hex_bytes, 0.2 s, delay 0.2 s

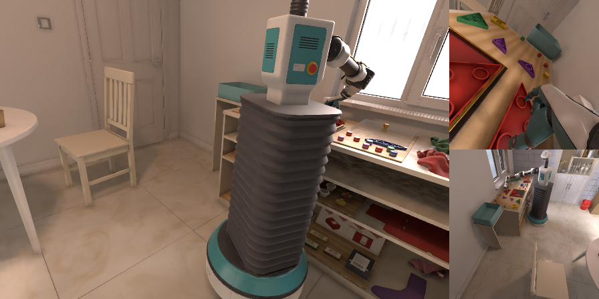R 748 354 1570, -2 100 1, -67 -2 74, 57, tips 15 -2 124, 15 96 125, 6 44 74, -10 40 66, -21 39 60. Base. Camera 1215, 3 40 92, 100 -7 0

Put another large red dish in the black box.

7FA8058A3800800800685800800800800800800800800800800800800800800800800800800
